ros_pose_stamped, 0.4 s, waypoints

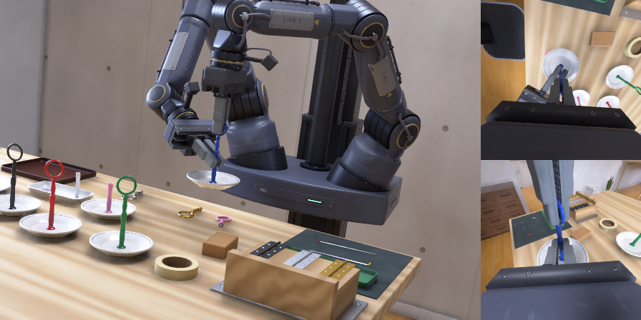R 536 -73 934, 47 80 -38, 87 -50 1, 9. L 536 -74 1003, 1 -1 -100, 100 -2 1, 4. Camera 1753 424 1223, -92 -34 -21, -36 92 12
right_pose: {position: {x: 0.5363, y: -0.0734, z: 0.9344}, orientation: {x: -0.718, y: -0.418, z: -0.484, w: 0.274}}
right_gripper: {position: 0.0090}
left_pose: {position: {x: 0.5358, y: -0.0736, z: 1.0034}, orientation: {x: 0.715, y: 0.699, z: 0.000, w: 0.005}}
left_gripper: {position: 0.0039}

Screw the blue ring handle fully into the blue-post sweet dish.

right_pose: {position: {x: 0.5364, y: -0.0742, z: 0.9347}, orientation: {x: -0.718, y: -0.417, z: -0.484, w: 0.275}}
right_gripper: {position: 0.0001}
left_pose: {position: {x: 0.5353, y: -0.0728, z: 1.0030}, orientation: {x: 0.953, y: 0.304, z: 0.003, w: 0.000}}
left_gripper: {position: 0.0002}
